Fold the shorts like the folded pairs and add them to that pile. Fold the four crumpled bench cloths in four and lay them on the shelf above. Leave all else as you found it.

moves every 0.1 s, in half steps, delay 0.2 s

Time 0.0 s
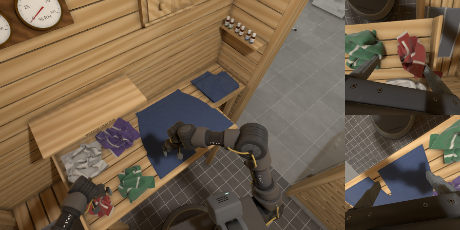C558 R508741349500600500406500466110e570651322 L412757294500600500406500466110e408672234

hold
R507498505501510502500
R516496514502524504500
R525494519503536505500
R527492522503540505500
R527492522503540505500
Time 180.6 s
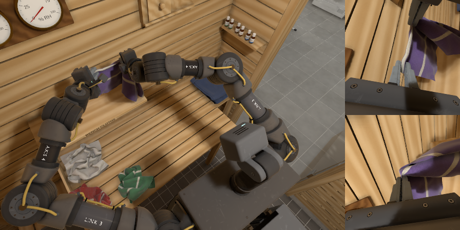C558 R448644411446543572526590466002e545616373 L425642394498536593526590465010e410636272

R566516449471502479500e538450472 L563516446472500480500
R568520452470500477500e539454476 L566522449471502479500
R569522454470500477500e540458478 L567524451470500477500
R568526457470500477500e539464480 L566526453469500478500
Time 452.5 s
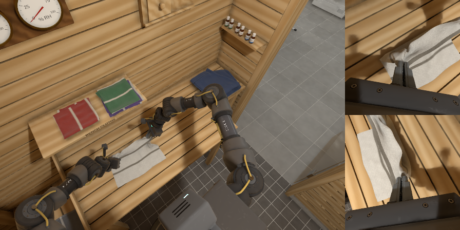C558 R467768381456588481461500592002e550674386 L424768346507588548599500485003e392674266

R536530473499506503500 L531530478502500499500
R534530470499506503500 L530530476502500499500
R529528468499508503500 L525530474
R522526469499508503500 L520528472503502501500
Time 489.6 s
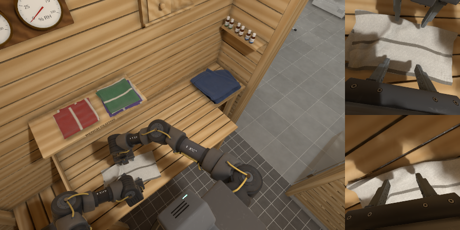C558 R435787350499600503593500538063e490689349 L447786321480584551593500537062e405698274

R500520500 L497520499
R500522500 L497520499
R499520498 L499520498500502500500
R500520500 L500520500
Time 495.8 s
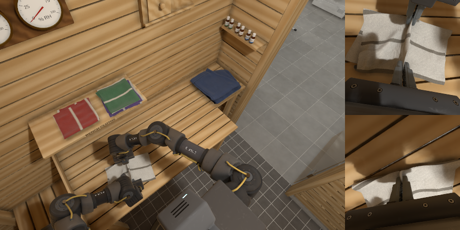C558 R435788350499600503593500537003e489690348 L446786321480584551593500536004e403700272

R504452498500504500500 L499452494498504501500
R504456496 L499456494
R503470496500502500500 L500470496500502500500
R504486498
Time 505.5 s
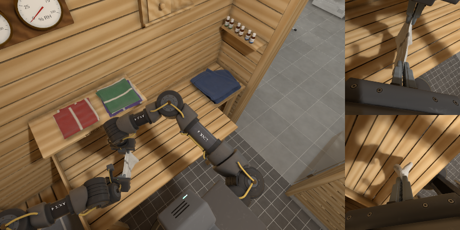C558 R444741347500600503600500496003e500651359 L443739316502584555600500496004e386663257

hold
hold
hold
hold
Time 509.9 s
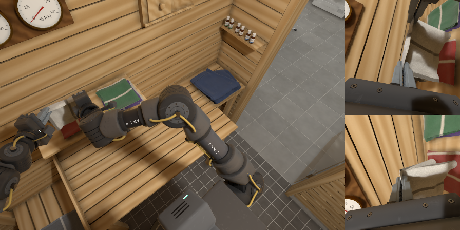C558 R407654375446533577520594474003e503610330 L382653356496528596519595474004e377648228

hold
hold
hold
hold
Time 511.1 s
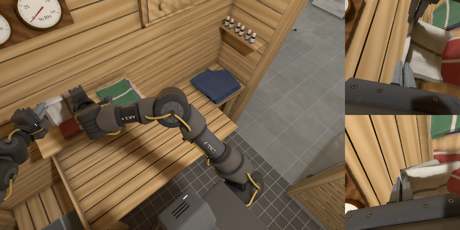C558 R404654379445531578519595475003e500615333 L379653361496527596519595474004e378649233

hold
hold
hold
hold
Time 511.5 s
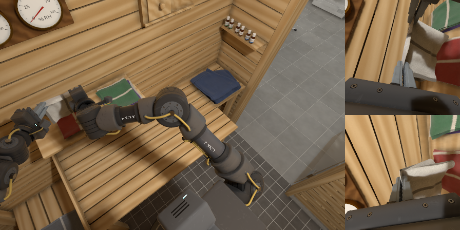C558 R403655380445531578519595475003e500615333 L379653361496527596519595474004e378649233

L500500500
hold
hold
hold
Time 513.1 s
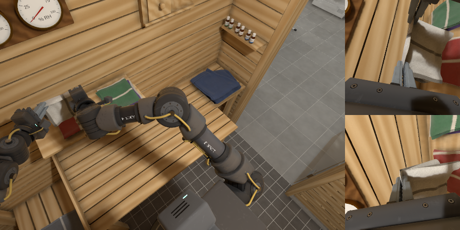C558 R404655380445531578519595475003e500615333 L379653361496527596519595474004e378649233

hold
hold
hold
hold
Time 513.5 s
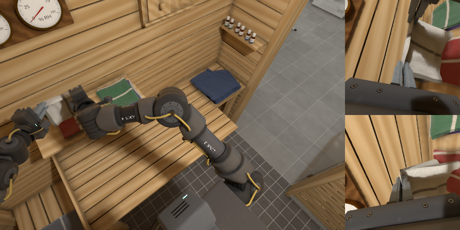C558 R404655380445531578519595475003e500615333 L379653361496527596519595474004e378649233

hold
hold
hold
hold
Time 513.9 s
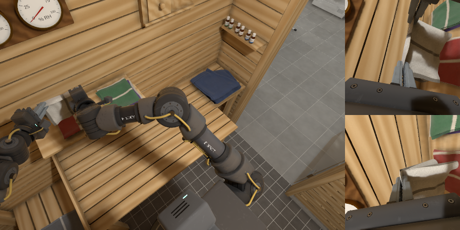C558 R404655380445531578519595475003e500615333 L379653361496527596519595474004e378649233

hold
hold
hold
hold
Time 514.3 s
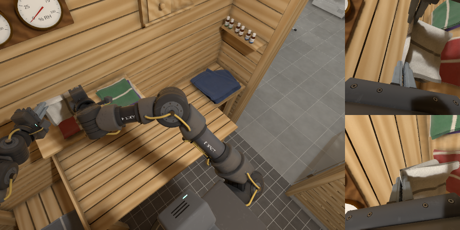C558 R404655380445531578519595475003e500615333 L379653361496527596519595474004e378649233

hold
hold
hold
hold
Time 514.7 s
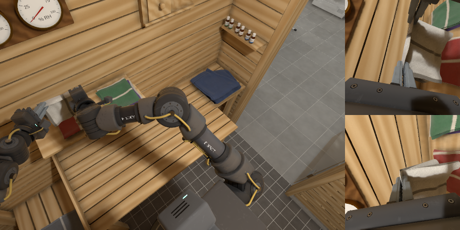C558 R404655380445531578519595475003e500615333 L379653361496527596519595474004e378649233

hold
hold
hold
hold
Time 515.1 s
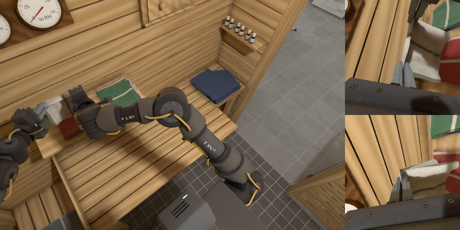C558 R404655380445531578519595475003e500615333 L379653361496527596519595474004e378649233

hold
hold
hold
hold
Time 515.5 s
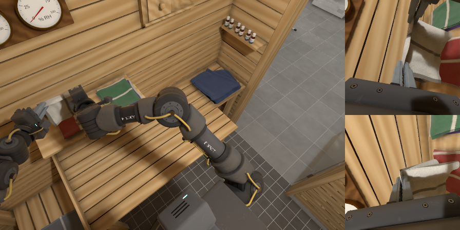C558 R404655380445531578519595475003e500615333 L379653361496527596519595474004e378649233

R489502514e493518513 L489502514501498502500
R477506530503500501500e486534521 L476506528504498503500
R469512540504500503500 L468512539504500503500
R468514543 L465514542504500503500
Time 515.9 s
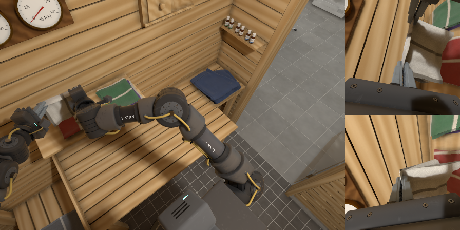C558 R402655381445531578519595475003e499616333 L377653362495526596518595475004e378649234

R469512540504500503500 L466514539
R471510535504500504500e479542517 L471512535504498503500e512500532
R472510534e479546517 L471512532504500503500e513494531
R472514539504500503500e480548514 L473512536504500503500e517492534
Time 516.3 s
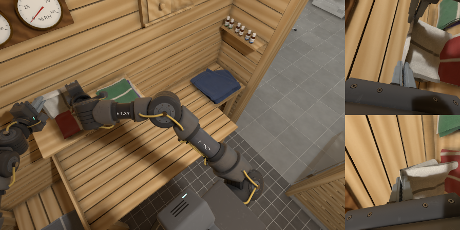C558 R396657389445529578518596477003e495623336 L371656370495524597517596477004e380652241

R471514539504500503500e479548508 L470514538504500503500e519496538
R471514539504500503500 L470514538e521498541
R470514538504500503500 L470514538504498503500e523498546
R471514537e473554496 L471514535e526504547
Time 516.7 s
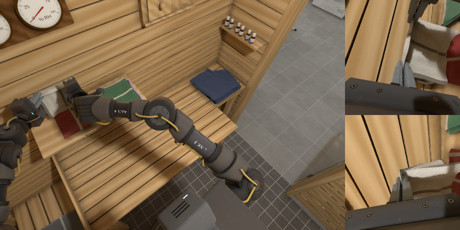C558 R390660397444526579516596479003e491632338 L365659378495522597515596479004e383650248

R473518536504500503500e471558492 L472516534504498503500e527510549
R477522534e471556483 L476522532e526518547
R484532521504500503500e481542489 L482532522e515520530
R492538506e496524504 L492538506501500502500e504520509
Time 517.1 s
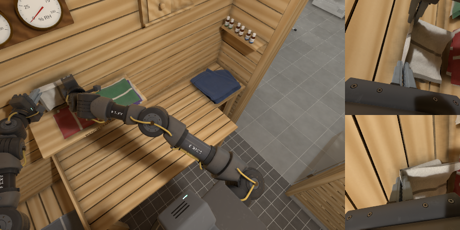C558 R385664404444524579515597480003e486643337 L360662385495520598514597480004e388651257

R508536489e513498521 L507536487
R519526475500500500500 L520526472500500500500
R529516465497500499500 L529516463499500498500
R532512461496500497500 L531512460496500497500
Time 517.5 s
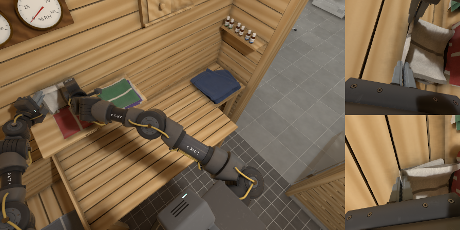C558 R384671405444523580514597482003e484648337 L359669386494520598514597481004e389655260

R532512461496500497500 L531514460
R529518465496500497500 L530520462496500497500
R528524466496500496500 L527524464496500496500
R528526466496500496500 L527524464494500496500
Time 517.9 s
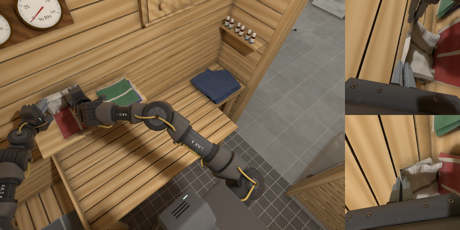C558 R390673397444525579515597480003e489642342 L365672378494522597515597479004e384653250

R528526466493500495500 L527526464494500496500
R528528466493500495500 L526528467494500496500
R527530469493502495500 L524532468493500495500
R525534470493502495500e503496501 L524534468493500495500
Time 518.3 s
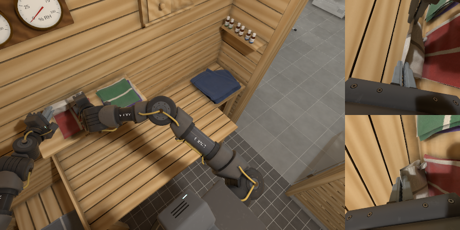C558 R395679390445530578518595476003e492639345 L370677371495525597518595476004e380652242

R523534470492500493500 L524534468492500493500
R523534470492500493500 L524534468489500492500
R526536471489500492500 L523536470489500492500
R524538472488502490500 L524538472488500490500
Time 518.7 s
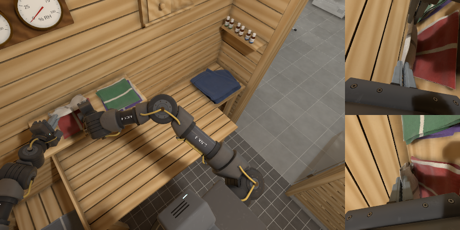C558 R399685384446536576522593471003e493638346 L375684365496531595522593471004e378653237

R522540473486502489500 L522540473487500491500
R520544472485500488500 L520542472485500488500
R521546474481500485500 L518544473482500487500
R520542477481500485500 L517542476479500486500
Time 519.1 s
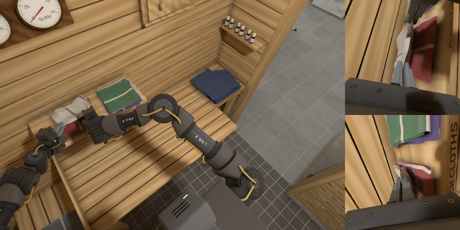C558 R404693378449546573527589463003e493640347 L379692359498539592527589463004e377653234

R512528485486500489500 L512528485486500489500
R506512495 L506512495493500495500
L502502499
hold
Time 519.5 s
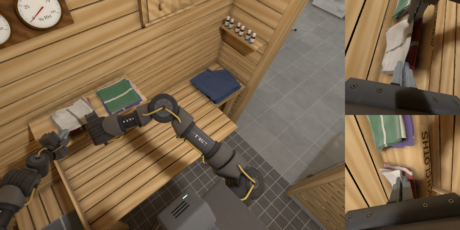C558 R407700374453557567535582454003e493642348 L382699355502548588535582454004e377653233

hold
R501498502500500500510 L500496500500500500510
R500494504500500500513 L499494503500500500512
R498492505 L497492504
R497494504500500500508 L498492505500500500508
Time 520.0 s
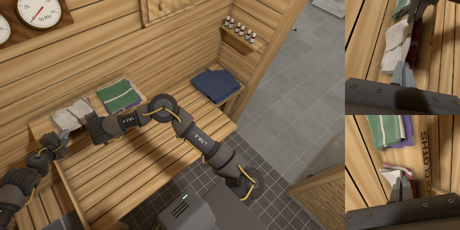C558 R407700374453557567535582454007e494642348 L382699355502549587535582454007e377653233

R496494502
R498494501 L499494503
hold
R502496499 L502496499
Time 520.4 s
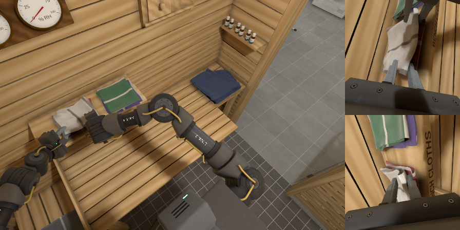C558 R406699375453557567535582454024e494641348 L381697356502549587535582454024e377652234

R512494487e502486495 L511496486
R523490470e505470488 L523490470
R531486460e507458483 L531486460
R532482457e507454479 L532482457
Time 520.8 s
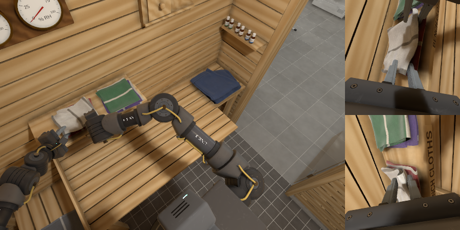C558 R407698375453557567535582454024e494640348 L382697356502549587535582454024e377652233

R531480460e507452474 L529480461
R529480463e507450470 L529480463e500478469
R528478466e511448468 L529478465
R527476469e511450468 L527476469
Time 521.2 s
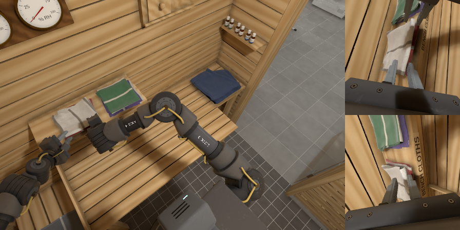C558 R413695367453557567535582455024e495631344 L388693348502548588535582454024e376649226

R518484478e507468479 L519482479
hold
L500500500
R498502505
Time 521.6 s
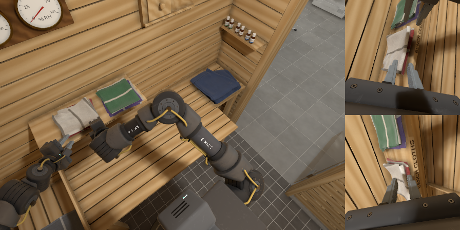C558 R418691360453557567535582455024e497622338 L393689342502548588535582454024e376645221

hold
hold
hold
R504498498
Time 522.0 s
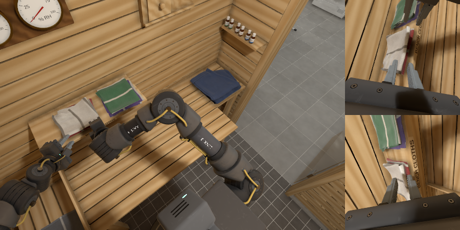C558 R417691361453557567535582454024e497622338 L392690342502549587535582454024e376645221

L500498500
hold
hold
hold
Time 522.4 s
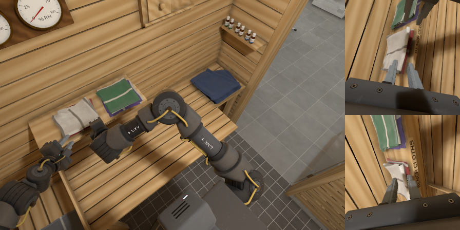C558 R418691360453557567535582454024e497622338 L393689341502549587535582454024e376645221

R528498493504494496510e514474488 L513504478500496496510
R555500488511488490521e528456488 L526510458499492489521
R574500487514484488500e534456496 L533514445498488487500
R575500489514484488517e533460499 L533516445499488485529
